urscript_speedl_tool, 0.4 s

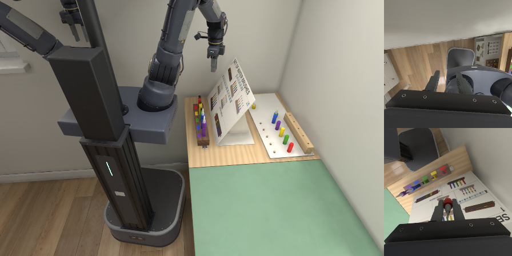R 98 522 1024, 0 100 0, 30 0 95, 21. L -526 383 1072, 0 100 0, 99 0 -15, 40. Base. Camera 806, -1 67 74, 100 2 0

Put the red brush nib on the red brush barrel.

speedl(in_tool([0.109, -0.019, 0.184, 0.01, 0.00, -1.40]), a=5) # right
rq_move(230) # right
speedl(in_tool([0.000, 0.000, 0.000, 0.00, 0.00, 0.00]), a=5) # left
rq_move(161) # left
set_base([0.000, 0.000, 0.000])
